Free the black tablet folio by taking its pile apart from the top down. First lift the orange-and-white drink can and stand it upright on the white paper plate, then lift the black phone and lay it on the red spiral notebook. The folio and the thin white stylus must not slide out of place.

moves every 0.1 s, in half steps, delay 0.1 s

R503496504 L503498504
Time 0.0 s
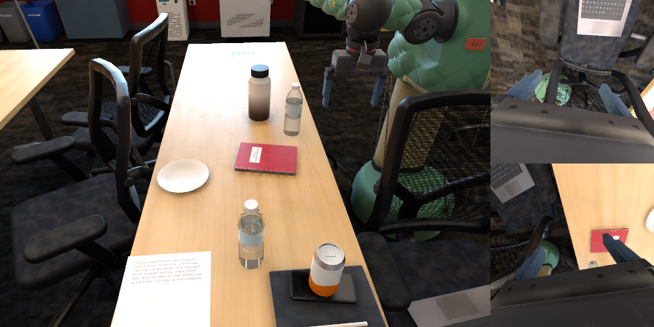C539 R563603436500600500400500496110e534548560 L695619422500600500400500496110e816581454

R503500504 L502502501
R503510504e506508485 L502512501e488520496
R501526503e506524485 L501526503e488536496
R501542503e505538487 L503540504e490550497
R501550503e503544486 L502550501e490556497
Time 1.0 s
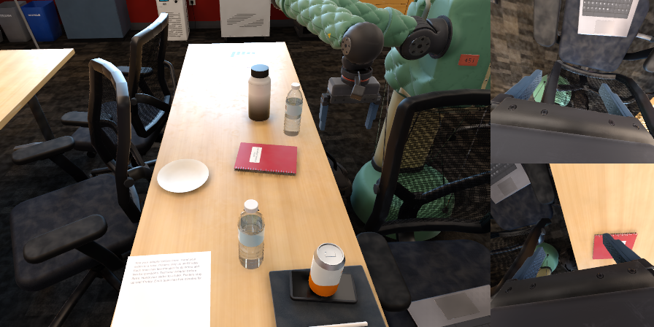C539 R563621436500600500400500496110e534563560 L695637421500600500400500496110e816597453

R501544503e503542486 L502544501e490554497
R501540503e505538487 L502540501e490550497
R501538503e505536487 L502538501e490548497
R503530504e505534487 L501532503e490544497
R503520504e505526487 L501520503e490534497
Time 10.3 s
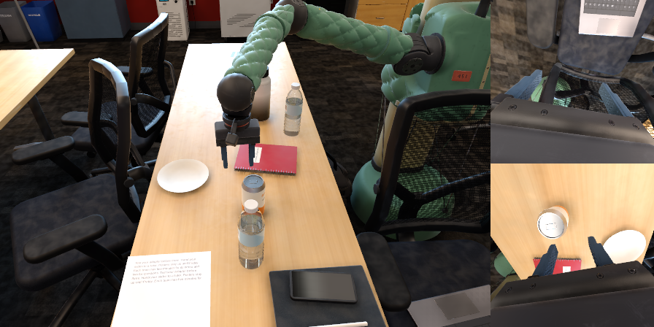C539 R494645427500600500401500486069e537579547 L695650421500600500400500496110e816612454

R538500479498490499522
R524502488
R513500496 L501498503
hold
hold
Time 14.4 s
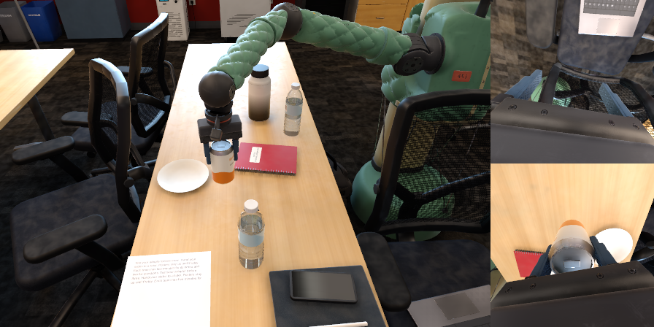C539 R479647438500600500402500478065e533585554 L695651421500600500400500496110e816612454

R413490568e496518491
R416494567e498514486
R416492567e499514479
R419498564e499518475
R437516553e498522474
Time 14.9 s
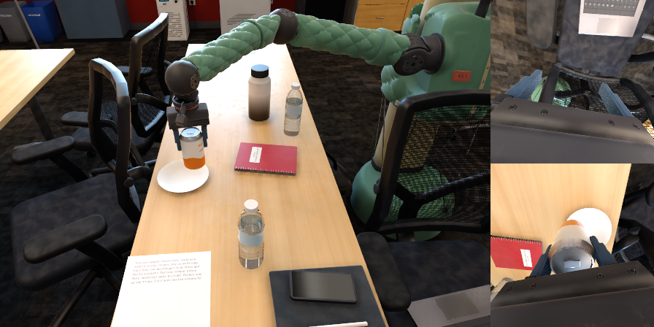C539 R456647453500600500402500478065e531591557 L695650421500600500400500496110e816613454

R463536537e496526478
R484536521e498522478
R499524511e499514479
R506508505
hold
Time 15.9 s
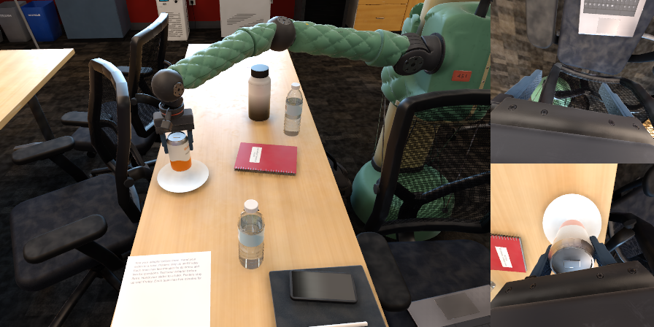C539 R446657461500600500402500478065e529596557 L695650421500600500400500496110e816612454

R505536507
R505526507
R507518508
hold
R506498505500500500533
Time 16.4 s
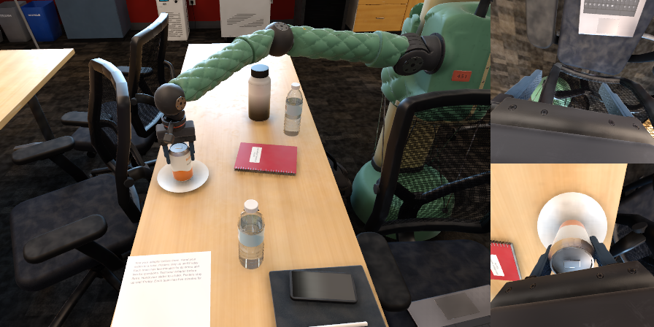C539 R446667461500600500402500478065e528601558 L695650421500600500400500496110e816612454

hold
hold
R505496507
hold
hold
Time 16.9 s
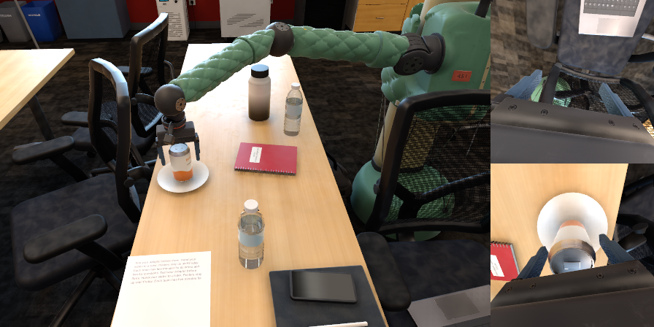C539 R446667461500600500402500478098e528602557 L695651421500600500400500496110e816613454

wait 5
R506494505
hold
hold
hold
R505476507
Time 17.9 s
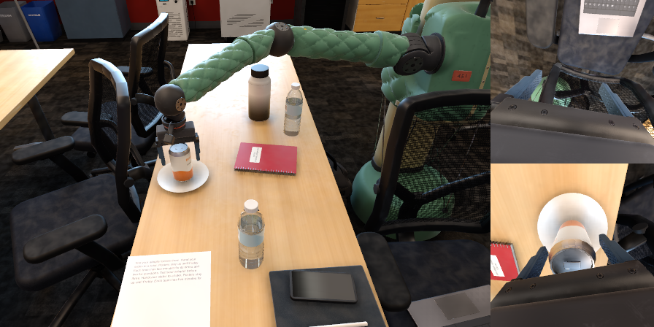C539 R446667460500600500402500478098e528601557 L695650421500600500400500496110e816612454

R505456507
R506426505
R513410505e512460477
R536414492500494500500e514460487
R566434478501488503500e508466497
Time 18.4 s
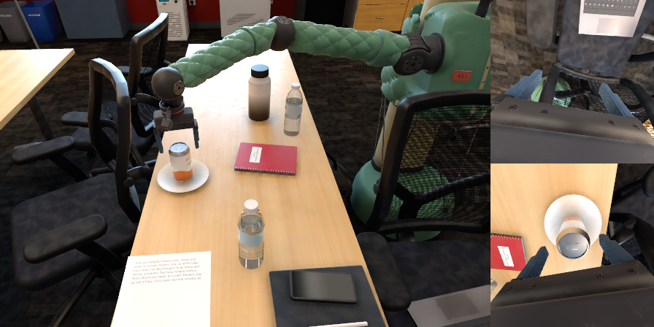C539 R447652460500600500402500478098e529596557 L695650421500600500400500496110e816612454

R589468467501480503500e503480504
R598492463503476504500e503486504
R603506461503472504500e503490499
R603506459503470504500
R604506460504470502500
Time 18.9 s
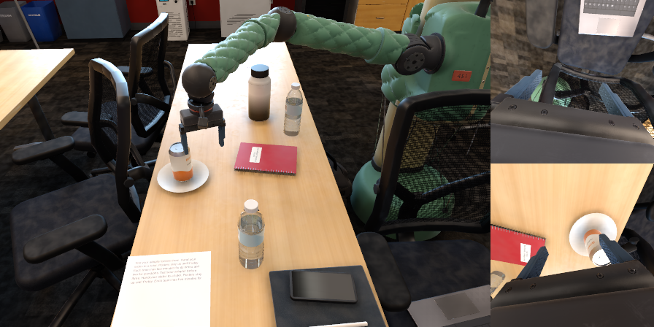C539 R469648450496600502409497459098e530590562 L695650421500600500400500496110e816612454

R604506460504470502500
R602506456503470504500
R596506451503470504500
R595506443503470504500e519468442
R590506439503472504500e524462432
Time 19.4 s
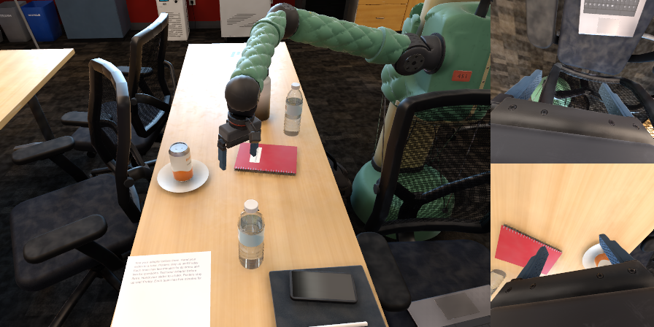C539 R495651438492600504423496436098e532587560 L695650421500600500400500496110e816612454

R584506433501472503500e528464420
R581506427502470501500
R575506422503470504500
R567506418503472504500
R564504412501472503500
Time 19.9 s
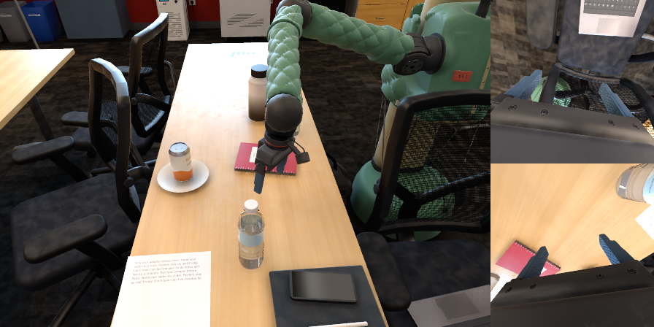C539 R515654419488599504442496418098e539577543 L695650421500600500400500496110e816612454

R557504408501470503500
R551504402503470504500
R543504400502470505500
R541504400500470504500
R538504400500470504500e566518381
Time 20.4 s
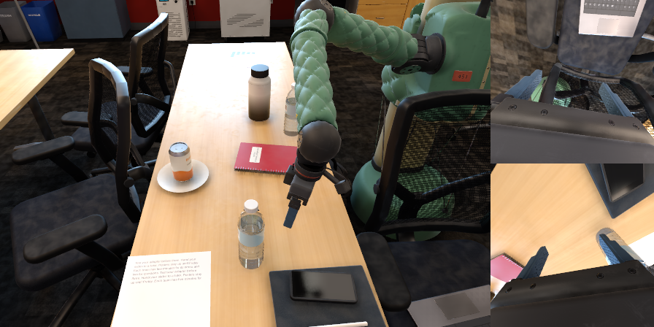C539 R529656393484599503466497406098e551573518 L695651421500600500400500496110e816612453

R537502398503470504500e575526377
R538502396502472505500e578536376
R536506399502474505500e578550380
R534512405500476504500e579558388
R525528430499484502500
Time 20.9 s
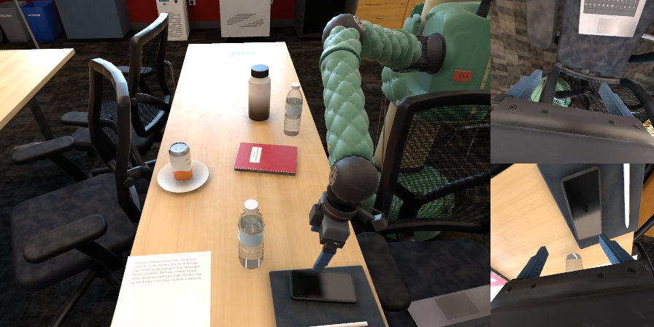C539 R539659366480598502491500400098e568577492 L695650421500600500400500496110e816612453

R517542455499492502500
R504540484
R502526496
R501508503
hold
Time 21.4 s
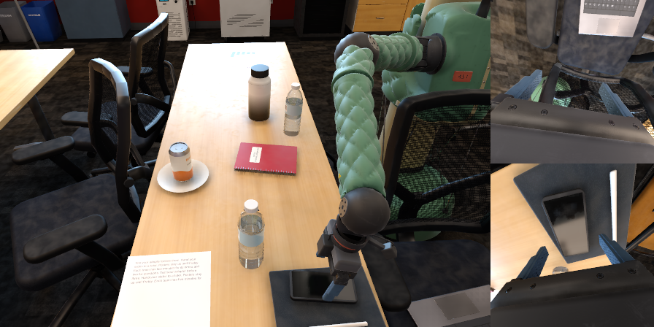C539 R542669358479598501496500400098e576586481 L695650421500600500400500496110e816612453

hold
R501494503
hold
hold
hold
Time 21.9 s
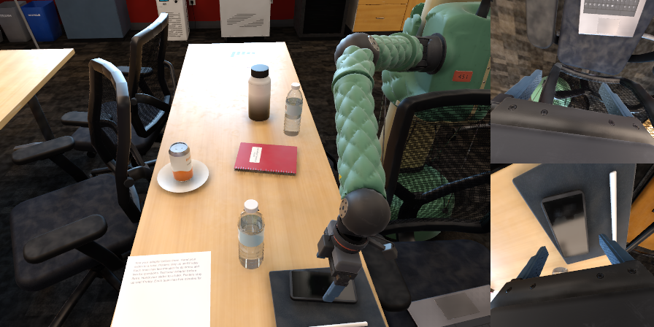C539 R542669357479598500496500400098e576586481 L695650421500600500400500496110e816612453

R500494504
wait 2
R503494504
hold
R503502504
R503516504500502500500
R504530505
